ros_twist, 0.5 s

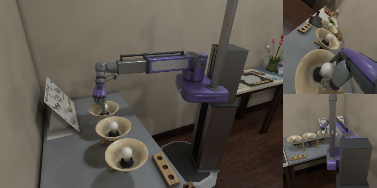R 650 269 193, 0 0 -100, -7 100 0, 30, tips 15 13 122, 15 82 123, 6 36 87, -9 31 78, -19 32 70. Base. Camera 447 1177 726, -2 -90 -44, -100 2 1

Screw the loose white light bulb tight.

twist: {linear: {x: -0.001, y: -0.001, z: 0.000}, angular: {x: 0.00, y: 0.00, z: -0.23}}
gripper: {position: 0.010}
thumb: {thumb_x: 0.000, thumb_y: 0.002, thumb_z: 0.000}
index: {index_x: 0.000, index_y: -0.017, index_z: 0.000}
middle: {middle_x: 0.000, middle_y: 0.000, middle_z: 0.000}
ring: {ring_x: 0.000, ring_y: 0.000, ring_z: 0.000}
little: {little_x: 0.000, little_y: 0.000, little_z: 0.000}
cmd_vel: {linear: {x: 0.000, y: 0.000}, angular: {z: 0.000}}
